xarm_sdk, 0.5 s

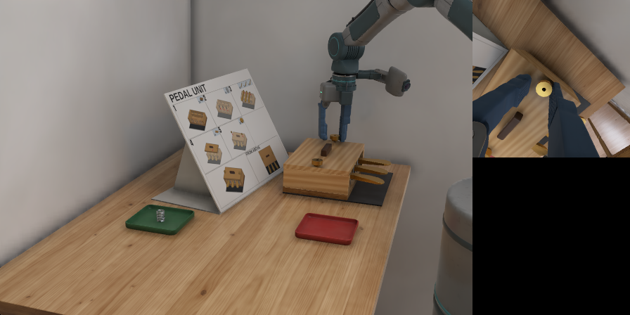R 531 492 96, 0 0 -100, 45 -90 0, 36. Base. Camera -1160 124 561, 89 35 -30, 38 -93 2
arm.set_servo_cartesian([531.4, 491.5, 96.4, -179.8, -0.2, 26.4])
arm.set_gripper_position(345)
base.move(0.0, 0.0, 0.0)

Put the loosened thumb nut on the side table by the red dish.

arm.set_servo_cartesian([527.7, 486.4, 100.1, -179.9, -0.1, 4.7])
base.move(0.1, 0.1, 0.0)
